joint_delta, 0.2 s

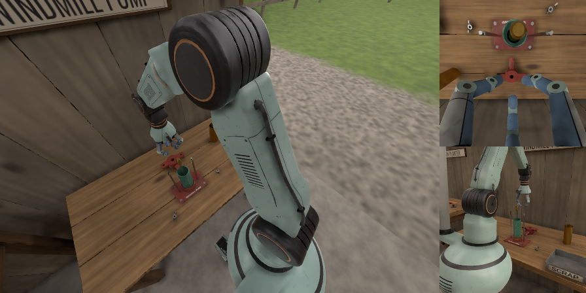R joints -9 22 101 -1 50 -50, 478 81 269, 1 1 -100, 50 87 1, 38, tips 0 -28 146, 23 13 146, -23 14 146. Torso joints 292. Base. Camera 29 162 796, 47 -39 -79, -64 -77 0

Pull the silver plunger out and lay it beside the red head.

R487422565499519513502t500499500i501501500m499501500 B500500500
